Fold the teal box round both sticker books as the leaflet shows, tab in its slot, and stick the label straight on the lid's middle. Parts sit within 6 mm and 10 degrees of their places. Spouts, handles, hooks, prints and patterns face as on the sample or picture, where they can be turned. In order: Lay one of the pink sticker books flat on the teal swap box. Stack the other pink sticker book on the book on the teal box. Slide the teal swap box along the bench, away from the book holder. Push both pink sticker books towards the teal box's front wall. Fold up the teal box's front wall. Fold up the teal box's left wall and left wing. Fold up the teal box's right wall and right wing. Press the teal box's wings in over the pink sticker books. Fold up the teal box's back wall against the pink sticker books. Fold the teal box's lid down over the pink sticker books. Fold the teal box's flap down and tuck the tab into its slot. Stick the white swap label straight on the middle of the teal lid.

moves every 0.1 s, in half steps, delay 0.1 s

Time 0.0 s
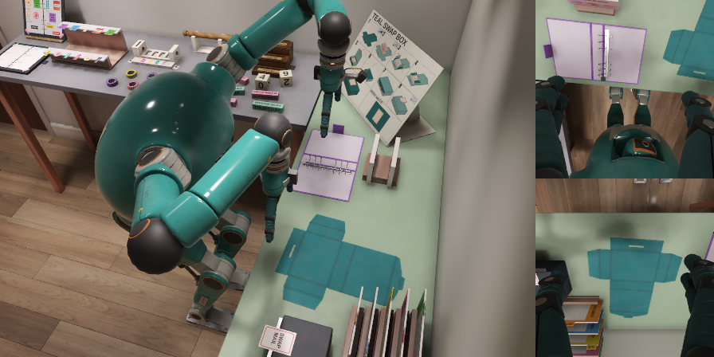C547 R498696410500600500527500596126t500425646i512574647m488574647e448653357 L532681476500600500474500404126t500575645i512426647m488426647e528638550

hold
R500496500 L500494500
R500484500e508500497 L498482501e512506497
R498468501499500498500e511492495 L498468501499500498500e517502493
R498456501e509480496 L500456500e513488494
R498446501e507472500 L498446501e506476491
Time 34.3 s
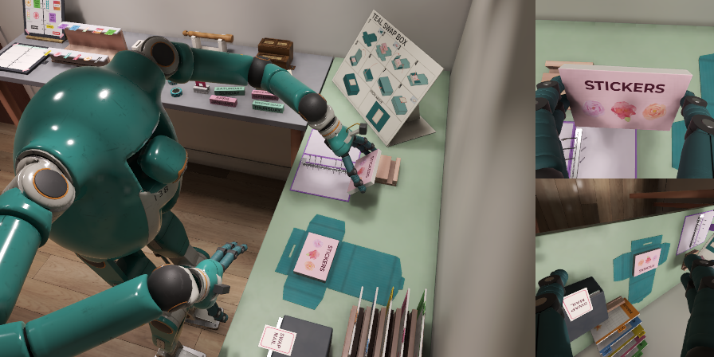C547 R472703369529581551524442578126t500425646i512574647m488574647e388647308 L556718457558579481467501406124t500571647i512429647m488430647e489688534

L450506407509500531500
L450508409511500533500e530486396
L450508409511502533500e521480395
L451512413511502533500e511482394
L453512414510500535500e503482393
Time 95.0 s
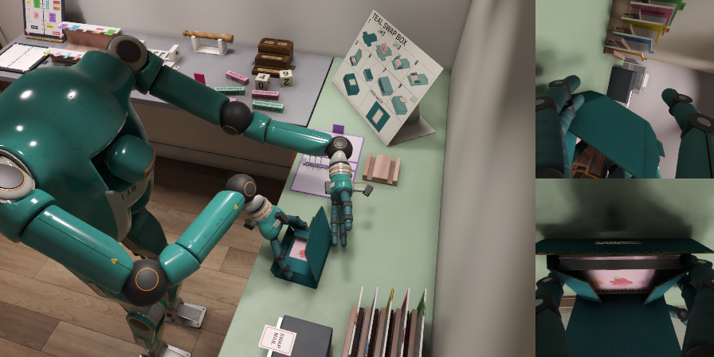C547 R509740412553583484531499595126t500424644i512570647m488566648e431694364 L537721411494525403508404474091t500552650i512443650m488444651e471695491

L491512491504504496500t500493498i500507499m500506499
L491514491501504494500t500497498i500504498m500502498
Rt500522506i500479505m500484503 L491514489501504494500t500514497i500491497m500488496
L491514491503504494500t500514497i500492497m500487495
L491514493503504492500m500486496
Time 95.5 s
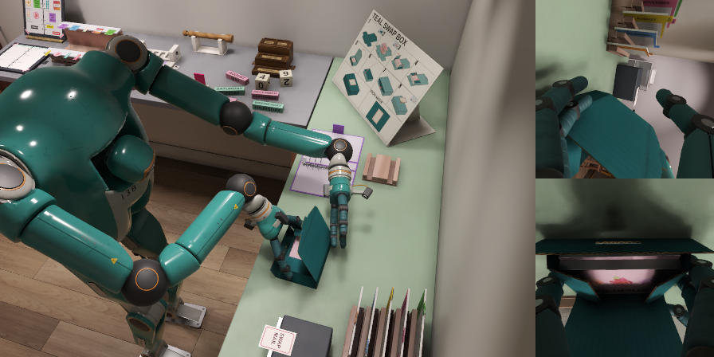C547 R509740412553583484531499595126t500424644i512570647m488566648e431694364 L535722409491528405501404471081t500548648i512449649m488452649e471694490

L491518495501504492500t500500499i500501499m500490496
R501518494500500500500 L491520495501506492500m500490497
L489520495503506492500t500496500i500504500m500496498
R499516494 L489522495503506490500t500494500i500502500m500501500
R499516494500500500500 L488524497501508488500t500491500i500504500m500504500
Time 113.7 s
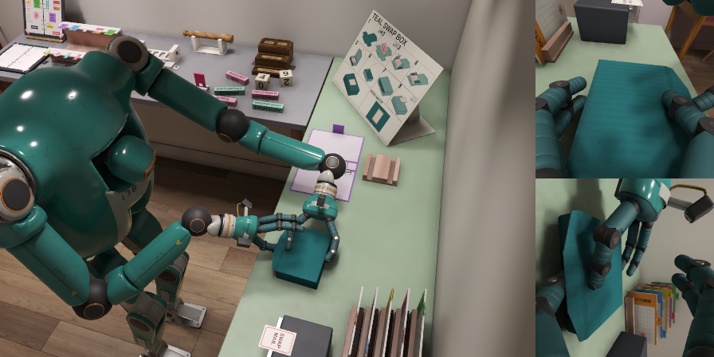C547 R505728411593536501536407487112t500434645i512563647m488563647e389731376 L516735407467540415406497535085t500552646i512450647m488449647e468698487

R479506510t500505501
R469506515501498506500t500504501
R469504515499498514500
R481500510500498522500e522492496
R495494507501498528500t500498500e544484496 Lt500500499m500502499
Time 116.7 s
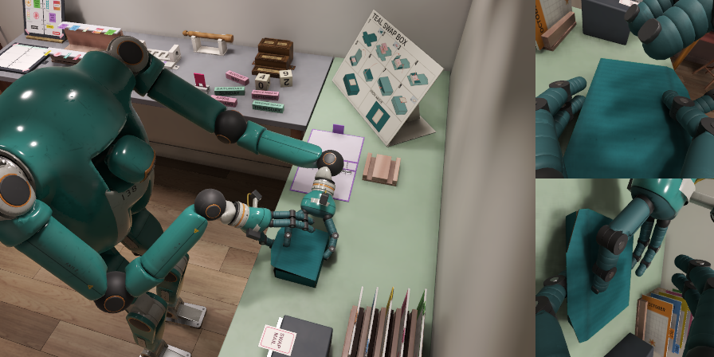C547 R507727413579561505561422488111t500435646i512563647m488563647e403725377 L515733408467541415406481527086t500552645i512450647m488448646e466701490

hold
R498502500500500498500t500502500 Lm500508500
R488506503499500492500 L498504500497504492500
R475512509501500486500t500502500 L496508498495508486500t500500501m500509501
R463510512501502488500 L496508498494508482500
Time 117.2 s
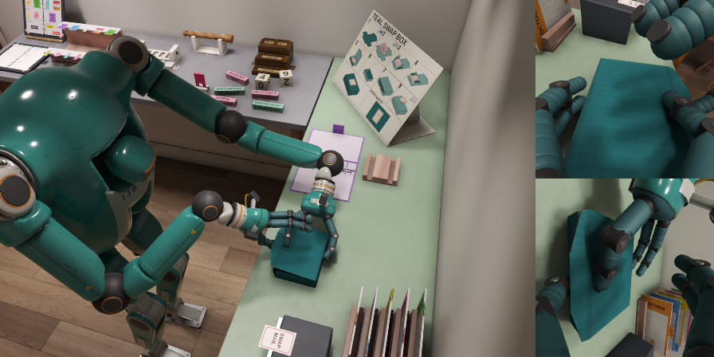C547 R505728413581558504558420488109t500436646i512563647m488563647e401726377 L515734408467541415406485529086t500552645i512450647m488449646e466701490

R459502516 L496508496494508482500
R471490513500500504500t500499500 L496506496495506488500t500499500m500507500
R487484509499498512500 L498504498497504494500
R504482502500498516500 Lm500504500
R512482499501498514500 L500502500500500498500
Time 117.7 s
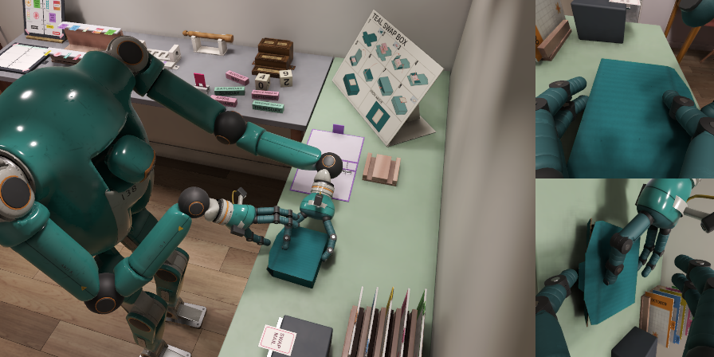C547 R498726416580560505560421489110t500436646i512563647m488563647e396729378 L514735408467541415406496534085t500553646i512450647m488452647e466701489

R510486499501498510500 Lm500503500
Lt500498500m500502500
hold
Lm500501500
hold
R504500498 L500502500m500501500
R510502495500500502500 L498502500t500498500m500501500
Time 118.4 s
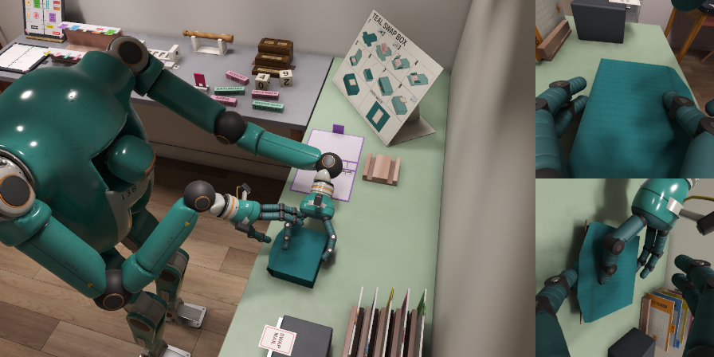C547 R500724416577564506564424489110t500436646i512563647m488563647e402726379 L514735408467540415406496534085t500552645i512450647m488451647e466701490

R512504495 L496502500
R508506497500500502500 L496502500m500501500
R506506497 L496502502500500500500m500501500
R506506497 L496502502
hold
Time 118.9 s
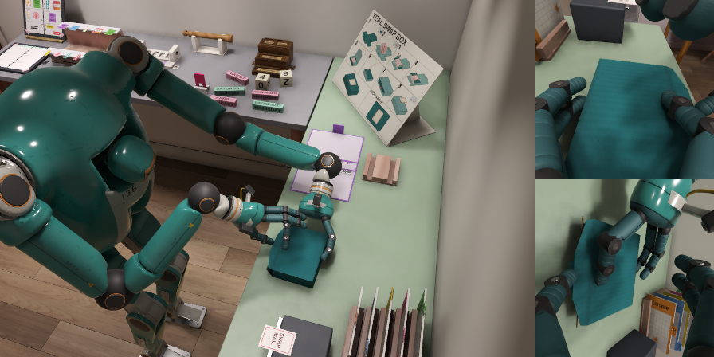C547 R502725415575565506566425489110t500436646i512563647m488563647e403725379 L513735408467540415406496534084t500550645i512450647m488449646e465703490

L498502500t500502500m500503501
hold
L498502500t500503500m500504501
R502502500 L498502500502500502500
R506502499500500500500 L496500502502498504500t500503500m500505500
R510504497500500502500t500501500 L496500502502498504500
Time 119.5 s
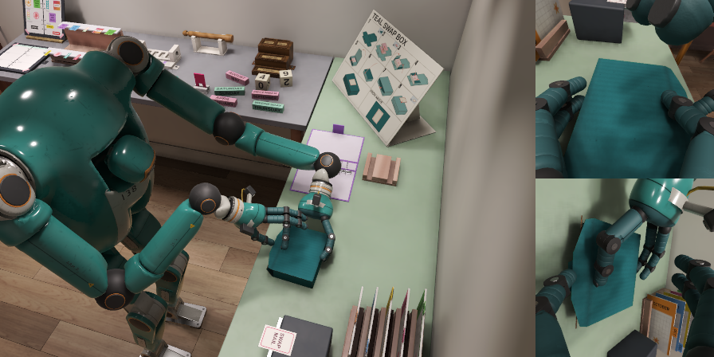C547 R502726415575565506566425489111t500435645i512563647m488563647e403725379 L513735408467541415406495534086t500551645i512450647m488447647e465703491

R510504497498500502500 L496498504503496508500t500501500
R512504495t500503501 L498496504503494512500t500499500m500508501
R512504495t500504501e507496489 L498496504503494512500
R511504493t500505501e505496489 L498496504505496512500m500511501
R513506493t500507502 Lm500513500
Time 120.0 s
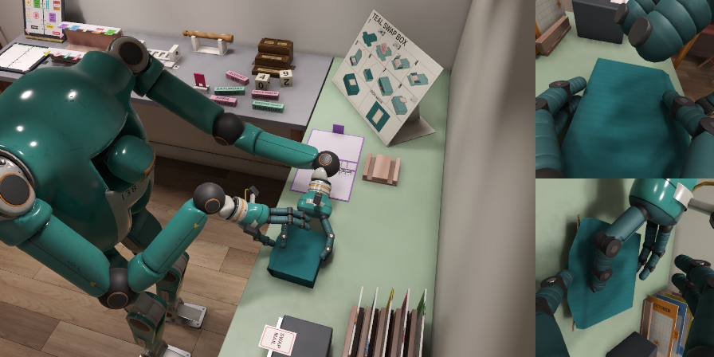C547 R504726414574567506567427488114t500432644i512563647m488563647e405724378 L512734408468540414405488530089t500552645i512450647m488444646e464704491

R515504492t500507502 L501500506503498506500m500514500
Rt500508502 Lm500516500
Lm500516500
Lm500517500
Rt500506502 Lt500497500i500502500m500507501
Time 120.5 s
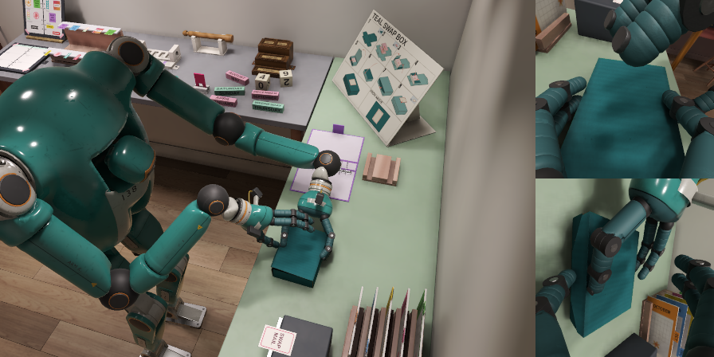C547 R506727413574567506567427488111t500435645i512563647m488563647e406724378 L513733408467541415406484529088t500552645i512450647m488445646e464704491

Lt500492500i500506500m500508501
Lt500489500i500509500m500510501
Rt500506501 L498502502t500492500i500506500m500510501
Li500504500
Lt500501500i500499500m500508501
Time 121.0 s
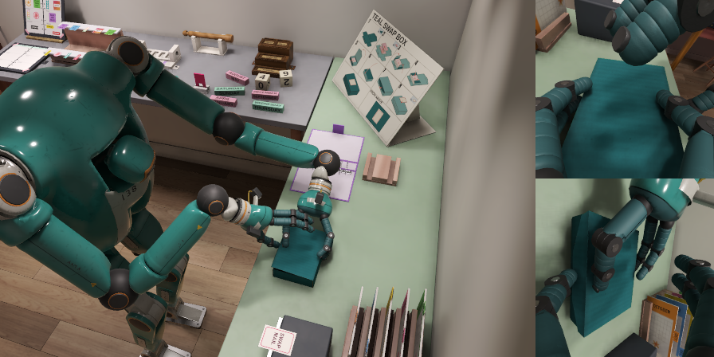C547 R506727413574567506567427489110t500436646i512563647m488563647e406724378 L512733409467541415406484529076t500544646i512457647m488444646e464704492

R502502500 L498502502500500498500t500503500i500497500m500507500
R500504500 L500504500500502496500t500504500i500496500m500506500
R500506500 L498506500497502494500t500505500m500505500
R500508500 L498506500497504492500i500497500
R502508498500500496500 L496506500497504490500t500504500
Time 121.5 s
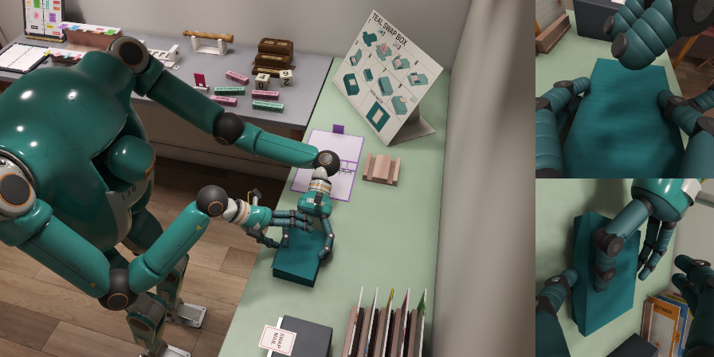C547 R505728414574567506567427489109t500437646i512563647m488563647e405724378 L512734409467540415406488530080t500547646i512454647m488444646e464704492

R504508498499500494500 L496506498497504492500m500504501
R504508498499500490500t500505501 L496506498497504492500
R504506496499500488500t500505501 L496506498497504490500t500502500i500499500
R504502496499500490500 L498504498497504492500
hold
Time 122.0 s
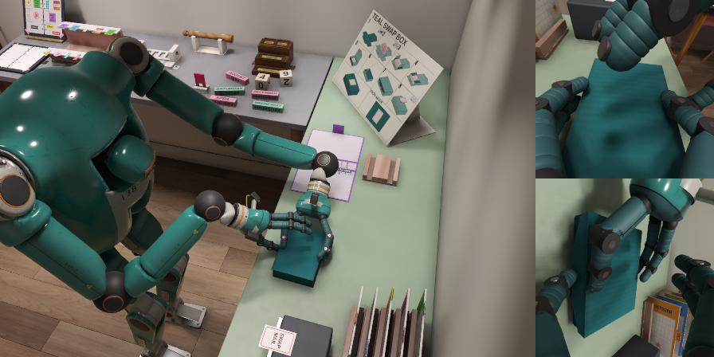C547 R505730413578563505563423489111t500435645i512563647m488563647e402726377 L512735409468541415406497534084t500549645i512452647m488443646e463705492

R506502497500500496500 Lm500504500
Rt500506501
Lt500500501m500505500
hold
R506498497 L500504500500500502500t500501500
R506496497 L500502500503498506500t500500499
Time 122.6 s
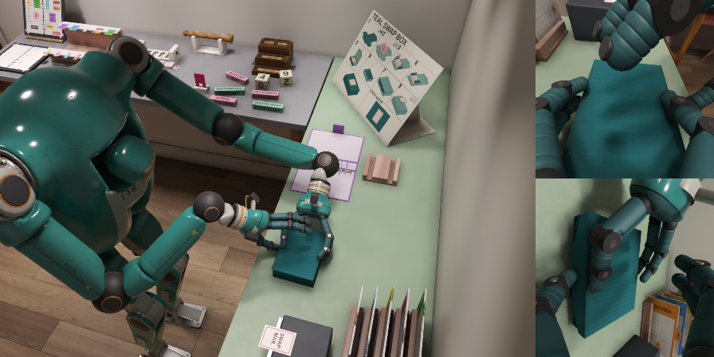C547 R505730413578562505562423488110t500436645i512563647m488563647e401726377 L512735409467540415406497535085t500550646i512452647m488444646e464705492

R506494495 L500500500503496506500t500499500i500501500m500505501
R508496495 L498500500t500499500
R510500495t500507502 L498502500500500498500t500502500i500497500m500507501
R506504497499500494500 L498504500499502494500t500503500m500509501
Rt500508502 L498504500m500511501
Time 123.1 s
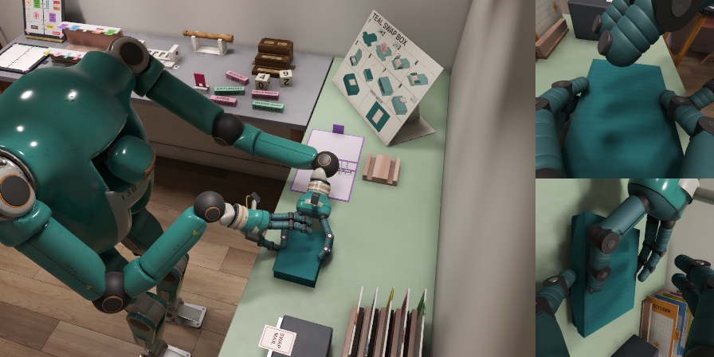C547 R506729413578562505562423488111t500435645i512563647m488563647e402726377 L512735408468541415406495533085t500549646i512452647m488442646e464705492

Lm500512501
Lm500513501
R502500500500500500500t500508502 L500500500500500500500m500514501
Lt500502500m500515501
Lm500516501
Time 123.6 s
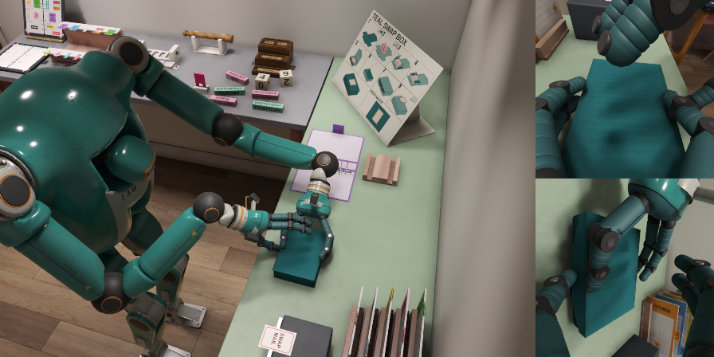C547 R505730413578562506562423488110t500436646i512563647m488563647e401726377 L512735408468541415406497534088t500551646i512450647m488444646e463705492

Lm500516500
Lm500517500
R504500500500500496500 L496502500m500517500
R508500499499500492500 L494504503500502500500t500500499m500518500
R510502497499500490500t500506501 L492506503498504502500t500499499
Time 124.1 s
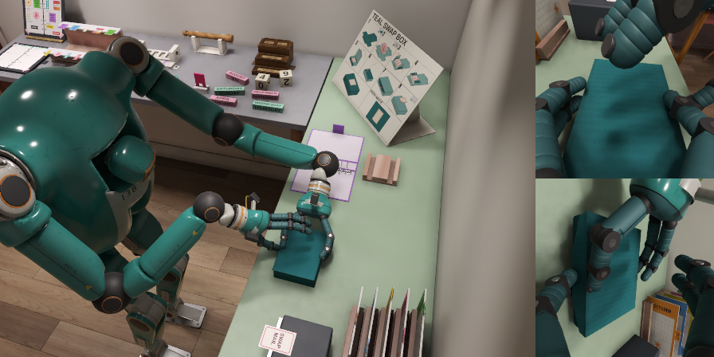C547 R505730413578562506562423488110t500436646i512563647m488563647e401726377 L512735408468541415406497533088t500553646i512450647m488446646e464705492

R510502497 Lm500519500
Lm500520500
Lm500522500
Lm500523500
Rt500508502
R504500500 L496504500t500500501m500524500
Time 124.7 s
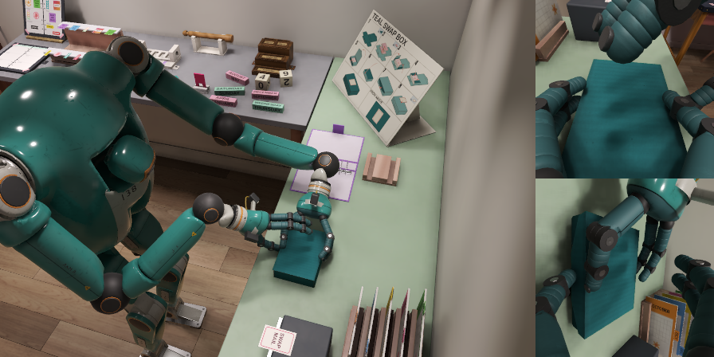C547 R505730413579561506561421488111t500435645i512563647m488563647e401726377 L512735409467540414406497534088t500552645i512450647m488444646e464705492

R500498502498502496500 L498504500502500502500m500525500
R498498502498502498500 L498502500502500504500m500525500
R496494504500500500500 L498502500502500504500m500525499
R494490505500498502500 L500502500503500506500t500497500
R496490504500498504500t500505501 L500502500503498506500
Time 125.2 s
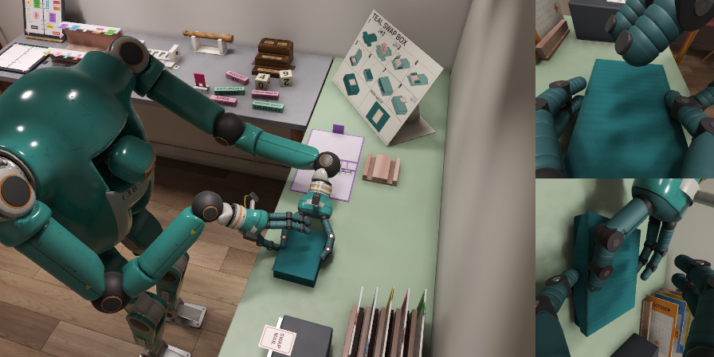C547 R504729414579562505562422489108t500438646i512563647m488563647e401727377 L513735408467541415406496534089t500555646i512450647m488448647e464704491

R498494502t500503500 Lt500495501m500523499
Rt500501500 L496502502t500493501
Lt500492501
Rt500499500 Lt500492500
Lm500518499
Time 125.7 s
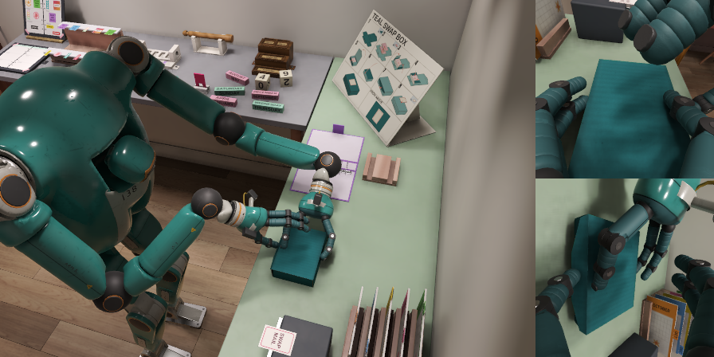C547 R504728414577563506563423489106t500439646i512563647m488563647e402726378 L513735408468541415406494533084t500552646i512450647m488453647e465703491

Rt500499500
Lm500517499
Rt500499499 Lt500499500m500516499
R498500502t500498499 Lm500515499
R496498502500500500500 L496502500t500501500m500514499
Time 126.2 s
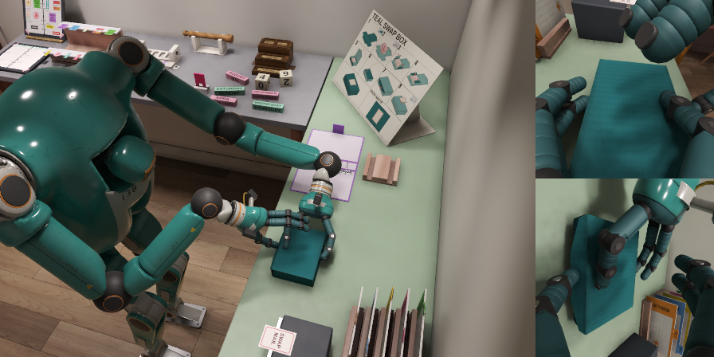C547 R504728414577563506563423489108t500438646i512563647m488563647e402726378 L513735408468541415406494533080t500549646i512450647m488453647e465703491

R494498503500500502500 L498502500
R494498503t500498500 L498502500500500502500t500501500m500513499
Lt500501500m500511500
Lt500501500m500510500
Lt500502500m500509500
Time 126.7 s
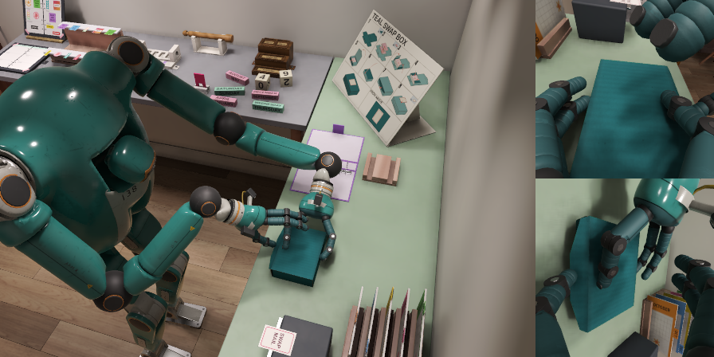C547 R503727415577564506564424489110t500436645i512563647m488563647e402726378 L514735408468541415406494533081t500550646i512450647m488454647e465703490

Lm500508500
Lm500507500
R504500498 Lm500506500
R508502497 L496502502m500505500
R510502495500500498500 L494502503m500504500
R510502495500500496500t500501501 L494502503m500504500
Rt500502501 Lm500504500
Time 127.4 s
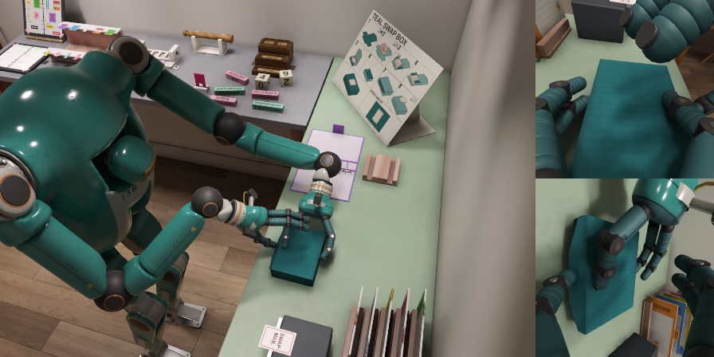C547 R504728414577564506564424489112t500434645i512563647m488563647e402726378 L513735408468540415406493533083t500552646i512450647m488453647e465703491

Rt500503501 Lm500504501
Rt500504501
Lm500504501
R502500500t500504501 Lm500504500
R506500497t500505501 L498502500
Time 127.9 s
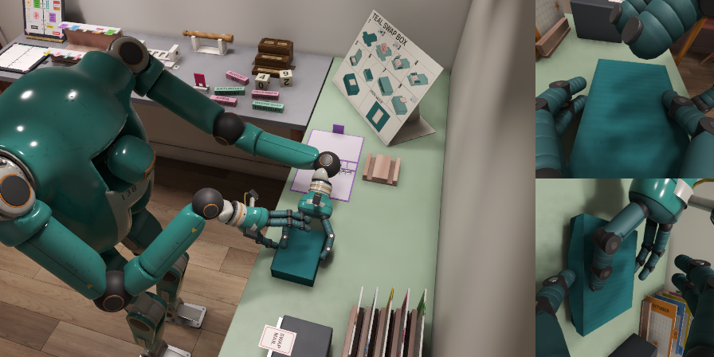C547 R504728414577563506563423489112t500434645i512563647m488563647e402726378 L513735408467540415406493533084t500551646i512450647m488450647e464704491

R510500497 L496502500500500502500m500504500
R510500495 L494502503t500501500
R510498495500500496500t500505501 L494502503m500504500
R508500495499502494500t500506501 L494504503500502496500
R506502495499502492500 L494506501497504492500t500501500
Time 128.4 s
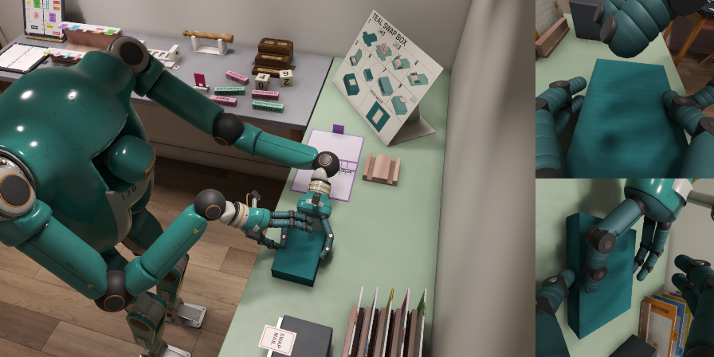C547 R506728413578563506563423488113t500433645i512563647m488563647e403725377 L512735409467540414406493533086t500552646i512450647m488448647e464705492

R506504497t500508501 L494506501m500507500
L496506500500502498500
R506500497498500496500t500509502 Lm500508501
Rt500509502 Lt500502500m500509501
Rt500510502
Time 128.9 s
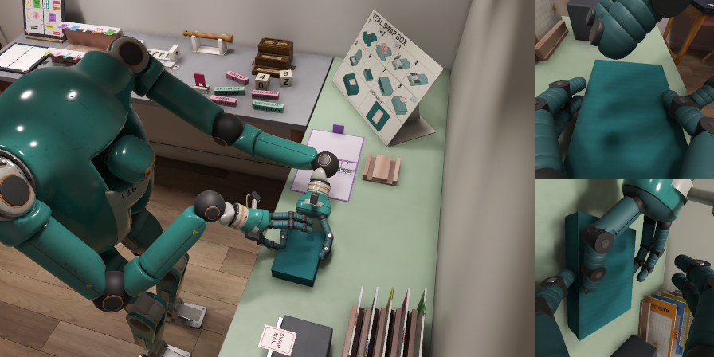C547 R506729413579561505561422488112t500434644i512563647m488563647e402726378 L512735409467540414406496534086t500551646i512450647m488447646e464705492

R504498498 L498504500t500503500m500510501
R490496501499496494500t500510503 L504498498m500510500
R476494504499494490500t500507502i500499500m500499500 L514490495m500511500
R476490502t500504501 L514486495
R482486498500500496500t500498500i500497500m500497500 L510488495t500499500
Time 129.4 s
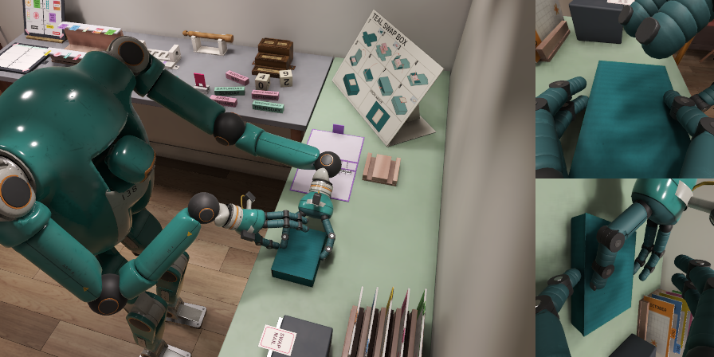C547 R503728414581558507559420490105t500441647i512562647m488562647e399727377 L514734408467540415406496535085t500554646i512450647m488453646e465703491

R487480489500504500500t500501500i500496501m500496501 Lm500502500
R490476481500508502500t500499499i500498500m500498500 L502498500m500500501
R493472475500510504500i500499500m500499500 Lt500499500m500496500
R493474473500512504500t500506501i500494501m500494501 Lm500494500
R489482469500510504500t500503500i500496500m500496500
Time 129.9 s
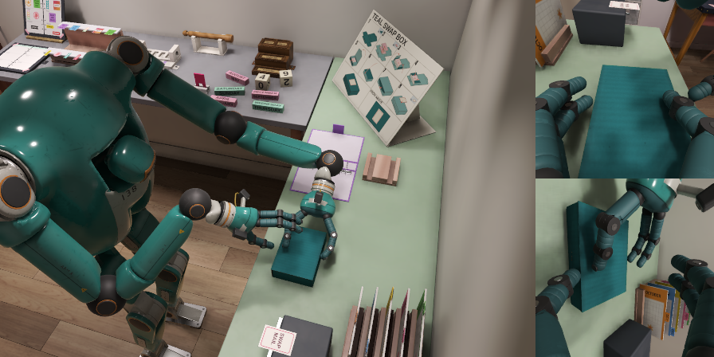C547 R500722409581559502559420486102t500440646i512559647m488559647e398727376 L514733408467541415406497535084t500553646i512450647m488454647e466702490

R484486465498510504500t500503500i500496500 L502500502m500496500
R477490456499510506500t500501499i500497499m500497499 L504500504
R473490448499508506500t500502499i500497499m500497499e491498473 L509500507500498500500
R464492439499508508500i500496500m500496500e484498465 L511500509
R457494434497510510500t500503500i500495500m500495500 L513502511500496500500
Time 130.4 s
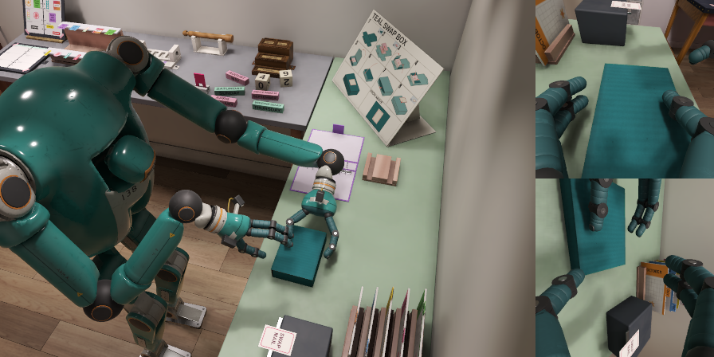C547 R494718397578563495561423482090t500445646i512552646m488552646e397727373 L516733409468541414406497534086t500552646i512450647m488450647e466701490

R453494432497510510500t500504500i500495500m500495500 L515500513500496500500
R451494429497508510500t500507500i500495500m500495500 L516502516500496500500
R448494427497508510500t500504500i500495500m500495500 L518498516500496500500
R448496427497508510500t500505500i500495500m500495500 L518500516500496500500
R449496431497508510500t500507500i500495500m500495500 L518500516500496500500
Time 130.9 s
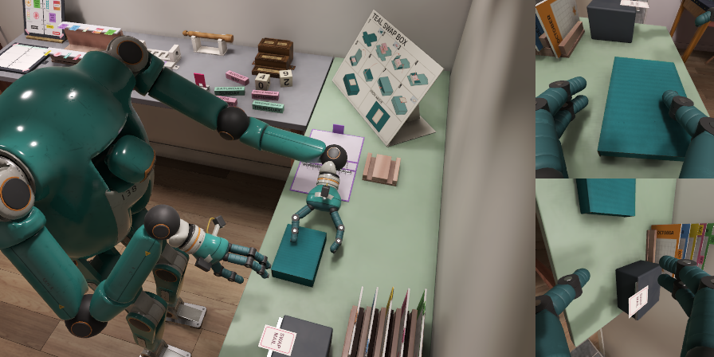C547 R480717378571569487566428479077t500451645i512545647m488545647e390727364 L520733412471540413405497530086t500552646i512450647m488449647e468699491

R451496433497508510500t500505500i500495500m500495500 L518500516500494500500
R456496440497506508500i500495500m500495500 L515498513
R458498446497506508500t500504500i500495500m500495500 L513500513500496500500
R465498455497506506500t500505500i500495500m500495500 L513500511
R472500465499504506500t500505500i500495500m500495500 L511502509500498500500
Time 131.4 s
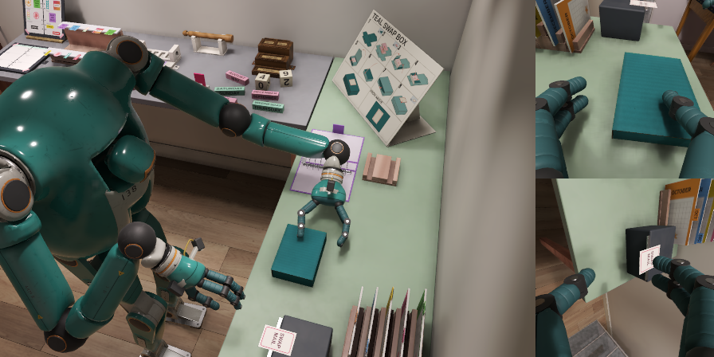C547 R467716362564574481571433477063t500458645i512538647m488538647e382726355 L525732416475540412404497527086t500552646i512450647m488449647e470697493

R483498476498502504500t500505500i500495500m500495500 L509500505500498500500
R490500485t500505500i500495500m500495500 L504500504
R501502492t500505500i500496500m500495500
R513504493t500505500i500495500m500495500
R527508491t500505500i500496500m500496500 L500500500
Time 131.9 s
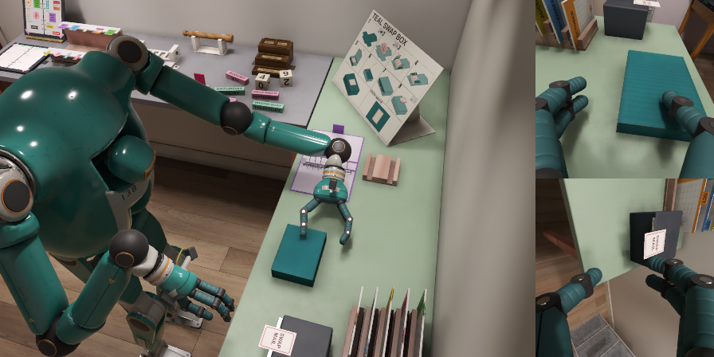C547 R465716357562576480572435476049t500466646i512532647m488531647e379725353 L526732417475540412403497526086t500552646i512450647m488449647e470696493

R537510488t500505500i500495500m500495500
R547512485t500505500i500495500m500495500
R551514485t500503500i500498500m500498500
R549514485t500509498i500494499m500494499
R541512488t500502500i500499500m500499500
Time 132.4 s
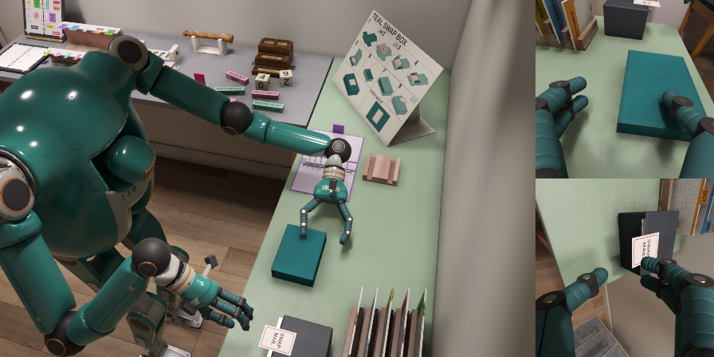C547 R476719353562576480572435476036t500473645i512526647m488526647e384724352 L526732417475540412403497526086t500552646i512450647m488449647e470696493

R525508493t500508498i500493499m500493499
Rt500499501i500500501m500500501
Rt500499501
Ri500502500m500502500
R500502500i500499500m500499500
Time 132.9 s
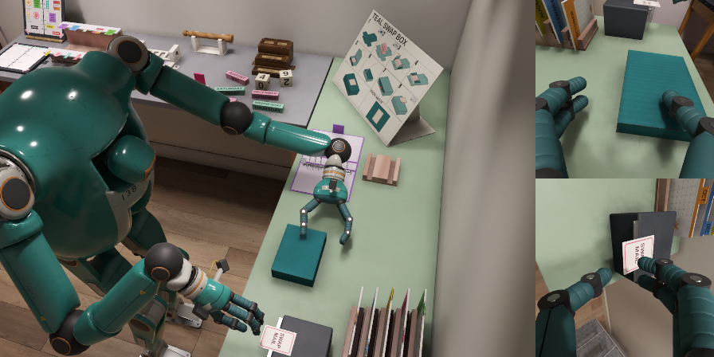C547 R481720352562576480572435476029t500477645i512523647m488523647e387723352 L526732417475540412403497526086t500552646i512450647m488449647e470696493

R508512497t500501500
R516526496500502500500t500503500i500497500m500497500
R522528496t500505499i500497499m500497499
R524524496500502500500t500502500i500497500m500497500
R521514494t500503499i500498499m500498499
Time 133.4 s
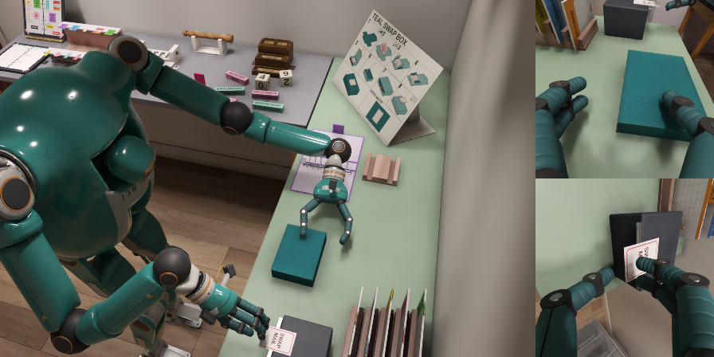C547 R484725351562576479572435475023t500480645i512520646m488520646e387723353 L526732417475540412403497526086t500552646i512450647m488449647e470696493

R518508494t500508497i500494498m500494498
R516502496t500504500i500496500m500496500
R512500497t500502501
R506500497t500498501i500501501m500501501
Rt500505498i500496499m500496499
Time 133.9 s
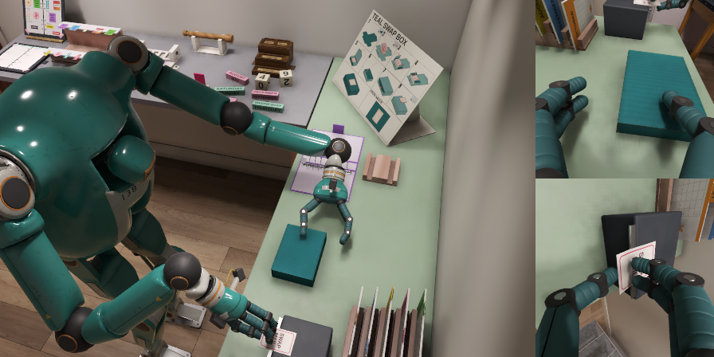C547 R488727350562576479571435475014t500484645i512515646m488515646e390723354 L526732417475540412403497526086t500552646i512450647m488449647e470696493

Rt500501500i500499500m500499500
R500500500t500503499i500497499m500497499
Rt500499502i500500501m500500501
Rt500502501i500497501m500497501
Rt500502501i500497501m500497501
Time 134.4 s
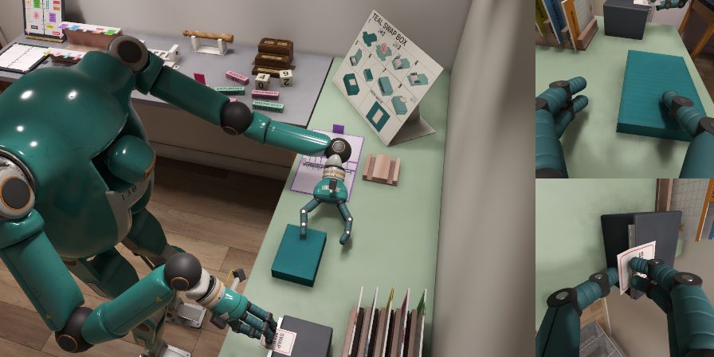C547 R489727350562576479571435475010t500486645i512513646m488513646e390723354 L526732417475540412403497526086t500552646i512450647m488449647e470696493

Rt500504500i500495500m500495500
Rt500504500i500495500m500495500
Rt500504500i500495500m500495500
Rt500504500i500499500m500495500
Rt500502499i500498499m500498499
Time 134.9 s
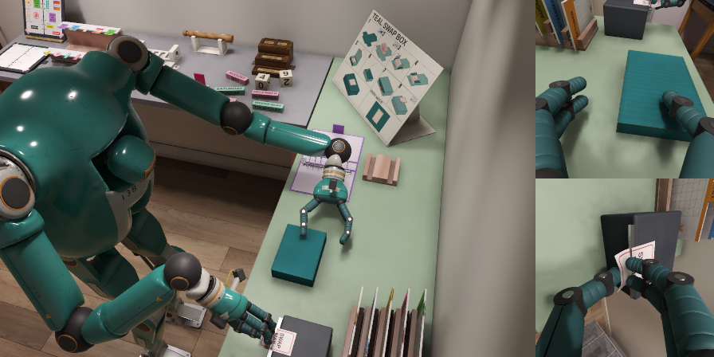C547 R489726350562576479571435475001t500491646i512509647m488508647e390723354 L526732417475540412403497526086t500552646i512450647m488449647e470696493

Ri500497498m500498498
Ri500496498
Rt500502499
Ri500497499
hold
R500498500
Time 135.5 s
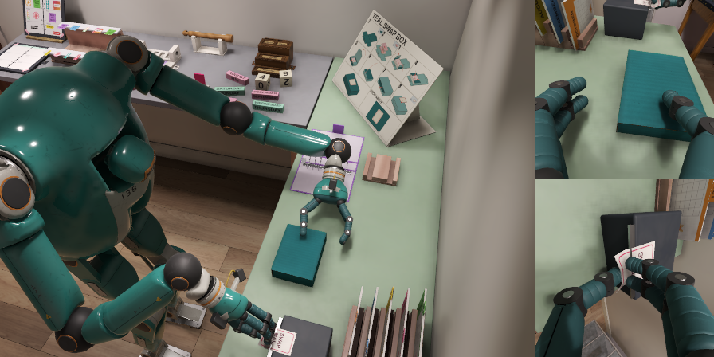C547 R489727350562576479571435475000t500491645i512509647m488508646e390723354 L526732417475540412403497526086t500552646i512450647m488449647e470696493

R504486500
R508468497
R506448497
R502438498m500498500
R496440500
